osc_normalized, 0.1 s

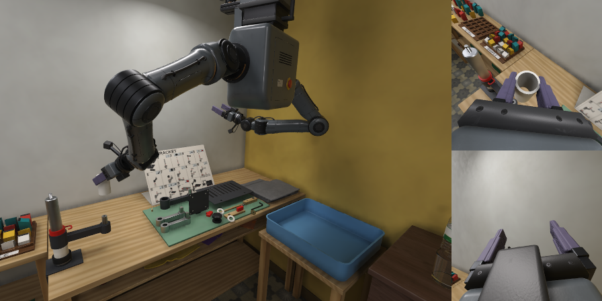R 376 -237 1286, 92 8 39, 6 -100 6, 94. L 438 449 1048, 81 21 -55, 25 -97 1, 43. Base. Camera -407 881 1394, 53 -81 -26, -83 -55 2

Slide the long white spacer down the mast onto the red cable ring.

[0.000, 0.000, 0.000, 0.000, 0.000, 0.000, -1.00, 0.029, 0.120, 0.087, -0.002, -0.001, 0.065, 0.21, 0.000, 0.000, 0.000]
